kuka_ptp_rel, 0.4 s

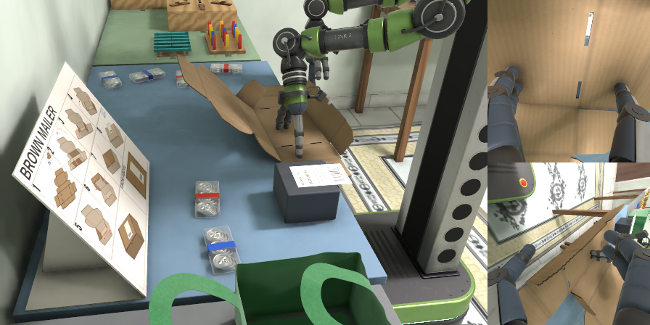R joints 11 -22 101 9 -79 -100, 304 -139 861, 3 76 -65, 3 65 76, 95, tips 0 -57 145, 12 56 146, -12 56 146. L joints -28 7 69 -34 -97 -56, 440 104 816, 2 0 -100, -8 100 0, 126, tips 0 75 145, 12 -74 146, -12 -74 146. Torso joints 784. Base. Camera 722 1138 1416, -13 -83 -54, -99 14 2

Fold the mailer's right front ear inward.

R: PTP_REL {A1 -1.09, A2 3.82, A3 -1.69, A4 -0.02, A5 -2.09, A6 0.69}
R: GRIP(95.3)
L: PTP_REL {A1 0.01, A2 0.07, A3 -0.12, A4 0.00, A5 0.03, A6 0.00}
L: GRIP(117.4)
L: SET_index({index_x 0.0, index_y 1.0, index_z -0.1})
